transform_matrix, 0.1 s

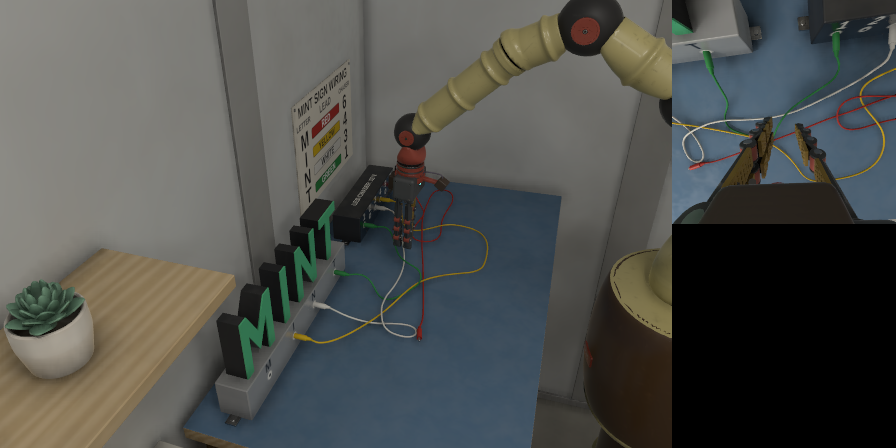R 620 -199 102, 4 -2 -100, -30 -95 1, 36. Base. Camera 571 1056 909, 15 -84 -52, -99 -15 -4
matrix: 0.954 -0.297 0.035 0.620 -0.296 -0.955 -0.021 -0.199 0.040 0.010 -0.999 0.102; gripper: 0.036
base: 0.000 0.000 0.000

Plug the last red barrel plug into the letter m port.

matrix: 0.950 -0.312 0.031 0.621 -0.312 -0.950 -0.014 -0.144 0.034 0.004 -0.999 0.100
